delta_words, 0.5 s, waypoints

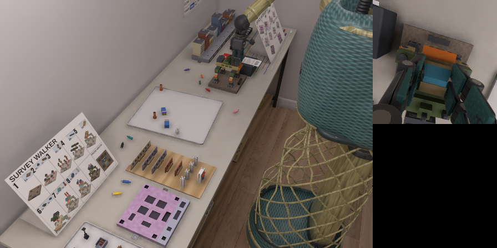R 303 1017 1738, -1 100 1, -44 0 -90, 39. Base. Camera 1188, 0 66 75, 100 -1 0

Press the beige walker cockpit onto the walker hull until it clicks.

R down 22 near 1 close 10 B500500500
